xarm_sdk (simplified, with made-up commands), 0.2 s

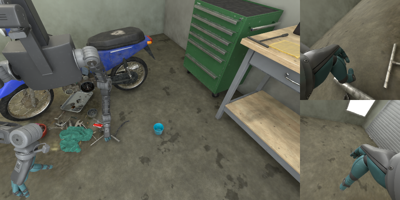R 633 -68 683, 0 10 -99, 67 -74 -7, 96, tips 15 -12 123, 21 106 124, 4 106 125, -13 107 122. L 137 177 50, 10 -1 -100, -97 20 -10, 13, tips 17 -27 106, 17 -67 108, 6 -44 74, -10 -40 66. Base. Camera 986 303 1370, -66 24 -72, 35 94 0
right.set_servo_cartesian([632.9, -68.3, 683.4, -175.8, -3.9, 42.2])
right.set_gripper_position(850)
right.move_thumb(15.0, -12.0, 123.1)
right.move_index(21.1, 105.7, 124.2)
right.move_middle(4.0, 106.3, 125.3)
right.move_ring(-12.5, 106.7, 121.6)
left.set_servo_cartesian([136.8, 176.9, 50.5, -174.3, 0.5, -101.5])
left.set_gripper_position(118)
left.move_thumb(17.4, -26.9, 106.1)
left.move_index(17.2, -66.9, 108.3)
left.move_middle(6.3, -43.6, 74.2)
left.move_ring(-9.9, -39.9, 65.7)
base.move(0.0, 0.0, 0.0)

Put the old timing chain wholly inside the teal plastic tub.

right.set_servo_cartesian([633.1, -68.4, 683.5, -175.9, -4.0, 42.2])
left.set_servo_cartesian([126.4, 190.0, 52.5, -173.9, -0.1, -91.0])
left.move_thumb(17.4, -26.9, 106.9)
left.move_index(17.3, -66.0, 108.0)
left.move_middle(6.3, -44.0, 74.1)
left.move_ring(-10.0, -39.8, 65.8)
base.move(0.0, 0.1, 0.0)
